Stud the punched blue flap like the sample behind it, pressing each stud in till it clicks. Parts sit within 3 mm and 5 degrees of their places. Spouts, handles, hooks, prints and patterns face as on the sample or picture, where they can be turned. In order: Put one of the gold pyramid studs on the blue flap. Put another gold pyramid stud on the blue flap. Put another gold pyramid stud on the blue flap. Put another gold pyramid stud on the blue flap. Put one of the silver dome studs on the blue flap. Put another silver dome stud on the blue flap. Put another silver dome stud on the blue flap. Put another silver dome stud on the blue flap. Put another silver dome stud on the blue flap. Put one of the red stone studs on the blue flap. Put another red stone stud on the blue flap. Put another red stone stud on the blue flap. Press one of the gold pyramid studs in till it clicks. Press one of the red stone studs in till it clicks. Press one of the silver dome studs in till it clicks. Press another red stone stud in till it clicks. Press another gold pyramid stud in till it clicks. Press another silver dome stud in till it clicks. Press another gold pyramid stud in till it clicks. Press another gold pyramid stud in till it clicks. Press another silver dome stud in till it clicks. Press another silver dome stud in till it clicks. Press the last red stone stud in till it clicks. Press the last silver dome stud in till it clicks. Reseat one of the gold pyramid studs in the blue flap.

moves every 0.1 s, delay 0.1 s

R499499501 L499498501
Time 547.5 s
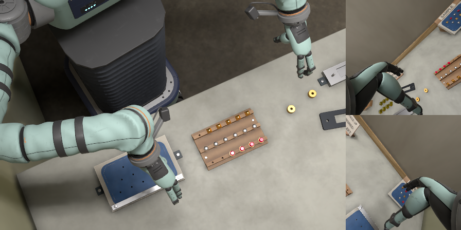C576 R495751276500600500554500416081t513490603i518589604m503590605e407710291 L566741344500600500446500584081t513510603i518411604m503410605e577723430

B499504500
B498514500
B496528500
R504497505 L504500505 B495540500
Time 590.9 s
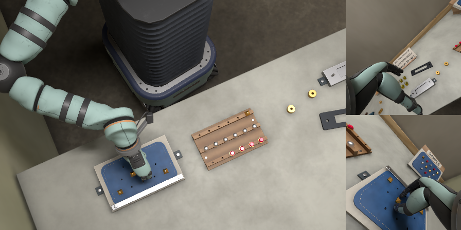C576 R479807288499600500540500408010t513523605i513555606m505537559e402746336 L606741379500600500445500584081t513510603i518411604m503410605e617723465

R500497501m500500502
R500495501
R500491501
R502487502
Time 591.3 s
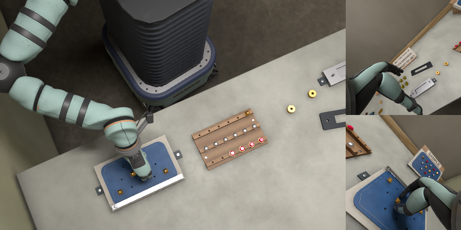C576 R479806288499600500540500408010t513523605i513555606m505536562e402746336 L606741379500600500445500584081t513510603i518411604m503410605e617723465

R511486505
R522486508
R533490511
R540493514e531511485
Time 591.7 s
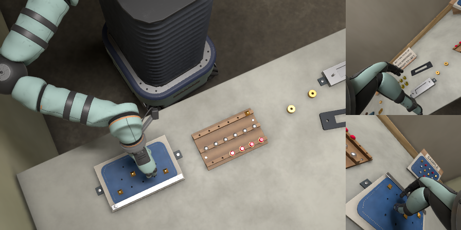C576 R485801290499600500540500408010t513523605i513555606m505536562e405746335 L605741379500600500445500584081t513510603i518411604m503410605e617723465

R543496515
R544497515
R543499515
R542501515
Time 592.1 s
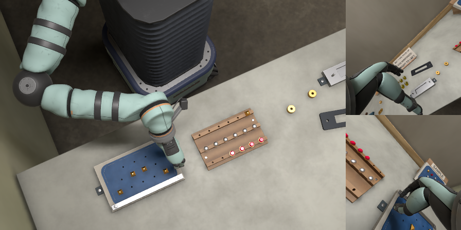C576 R503799296499600500540500408010t513523605i513555606m505536562e420751329 L606741379500600500445500584081t513510603i518411604m503410605e617723465

R536503513
R529504511
R518505507
R509506504
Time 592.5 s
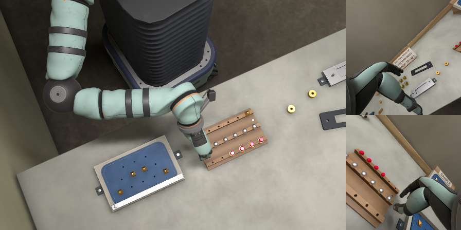C576 R519801302499600500540501408010t513523605i513555606m505536562e435756327 L606741379500600500445500584081t513510603i518411604m503410605e617723465

R503504502
R500501501
R499500501
hold
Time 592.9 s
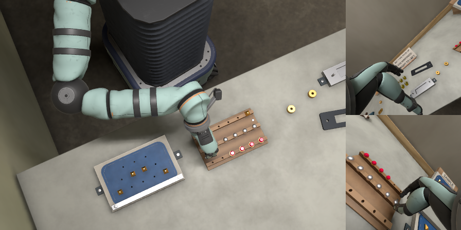C576 R522803303499600500540500408010t513523605i513555606m505536562e438758327 L606741379500600500445500584081t513510603i518411604m503410605e617723465

hold
hold
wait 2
R498498500
hold
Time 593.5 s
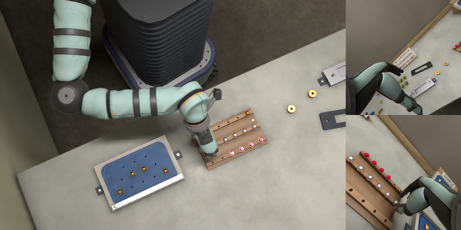C576 R522804303499600500540500408010t513523605i513555606m505536562e437758327 L606741379500600500445500584081t513510603i518411604m503410605e617723465

hold
hold
R499503501
R499507501
R500507500
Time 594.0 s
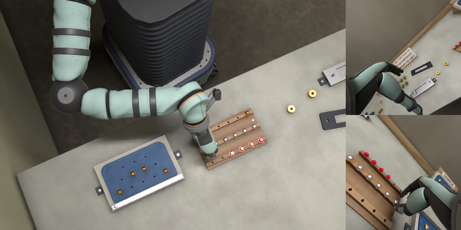C576 R522804303499600500540500408010t513523605i513555606m505536562e437758327 L606741379500600500445500584081t513510603i518411604m503410605e617723465

R500506500t500503500i500496500
R499504501t500505500i500494500
Rt500505500i500494500
R499500501t499505500i500493500
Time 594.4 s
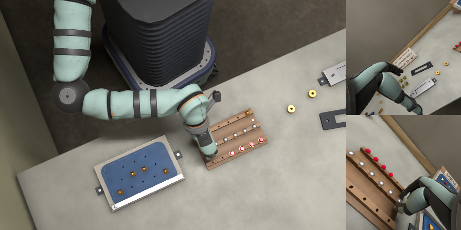C576 R522808303499600500540500408007t513525605i513552606m505536562e437760328 L606741379500600500445500584081t513510603i518411604m503410605e617723465

Rt500501499i500497499
Rt500505498i501494497m500500499
R499498501t501509497i502490496m500500497
R499493501t501512497i502489496
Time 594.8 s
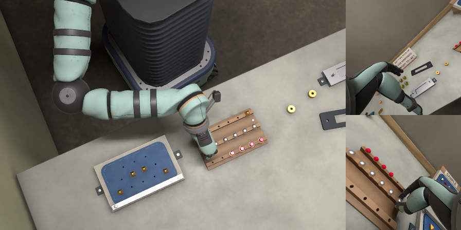C576 R522808303499600500540500408004t513527604i513549606m505536562e437760328 L606741379500600500445500584081t513510603i518411604m503410605e617723465

R497486500t501511497m500500497
R489482495m500500497
R479481490
R466485484m500500497
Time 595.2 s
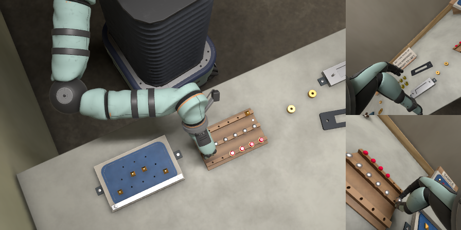C576 R520804302499600500540500408002t513528604i514549605m505537558e435758327 L606741379500600500445500584081t513510603i518411604m503410605e617723465

R456490479
R452495476e460483508
R451498476m500500498
R452500477
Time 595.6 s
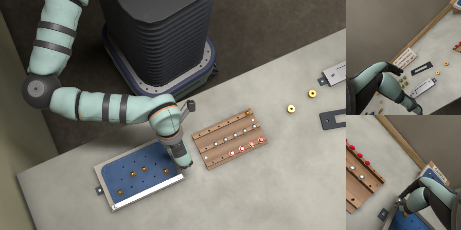C576 R503799292500600500540500408002t513528604i514549605m505537556e420751329 L606741379500600500445500584081t513510603i518411604m503410605e617723465

R454502478
R461504481t502510497m500501498
R469506485
R482507491
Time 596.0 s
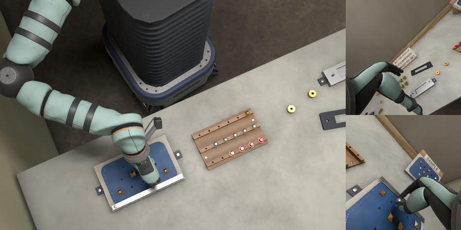C576 R483801282500600500540500408003t513528604i514549605m505537554e406745334 L606741379500600500445500584081t513510603i518411604m503410605e617723465

R492507497
R497505500
hold
R500499501
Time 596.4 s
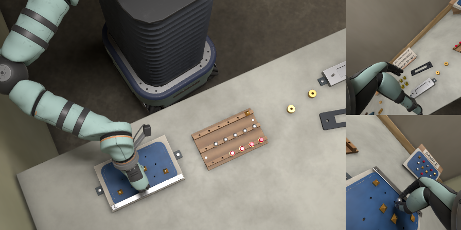C576 R478804280499600500540500408003t513528604i514549605m505538553e404746335 L606741379500600500445500584081t513510603i518411604m503410605e617723465

hold
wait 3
R501499502
hold
R500498501
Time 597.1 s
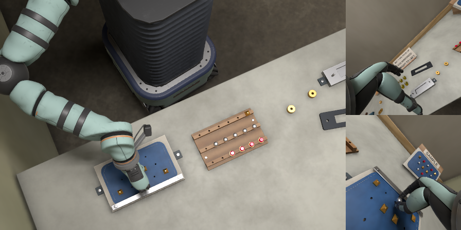C576 R479805280499600500540500408003t513528604i514549605m505538553e404746335 L606741379500600500445500584081t513510603i518411604m503410605e617723465

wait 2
R500500501
R501501501
R501502501
R500503500
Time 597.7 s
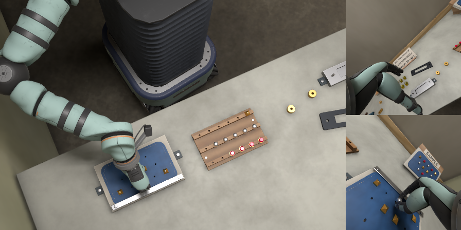C576 R479805280499600500540500408003t513528604i514549605m505538553e404746335 L606741379500600500445500584081t513510603i518411604m503410605e617723465

R499502501
R499501501
hold
hold
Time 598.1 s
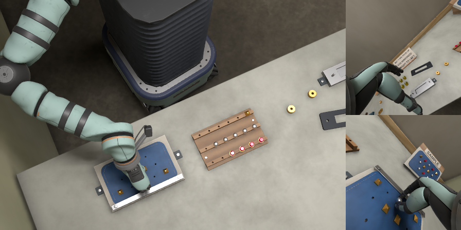C576 R479807280499600500540500408003t513528604i514549605m505538553e404747335 L606741379500600500445500584081t513510603i518411604m503410605e617723465

hold
Rt501506498i501495498
Rt500499500i500499500
Ri500501500
Rt500499500i500502500
